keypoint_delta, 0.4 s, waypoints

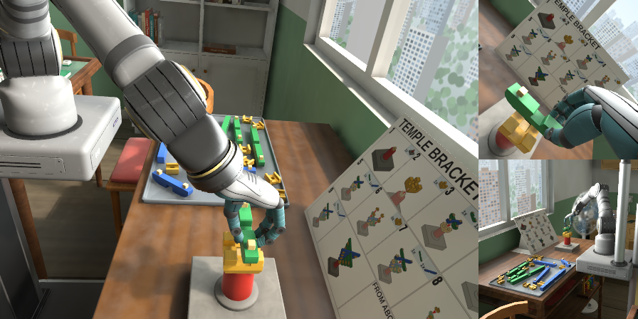R 44 315 335, -1 100 3, 100 1 7, 13, tips 12 27 104, 20 53 105, 5 53 105. Base. Camera 493, 5 51 86, 100 -10 0

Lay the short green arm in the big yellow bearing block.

R499519498513500505488499503t501516495i499492498m500491496 B500500500
